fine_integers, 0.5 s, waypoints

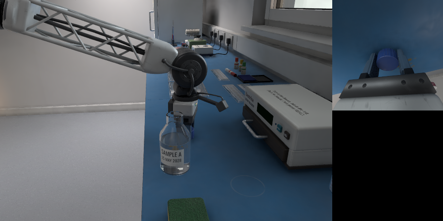R 686 785 16, 0 0 -100, 47 -88 0, 46. Camera 1093 251 356, -62 69 -38, 75 66 -2
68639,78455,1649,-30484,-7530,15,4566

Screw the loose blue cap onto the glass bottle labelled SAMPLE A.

68632,78450,4886,-30472,-7592,15,3549
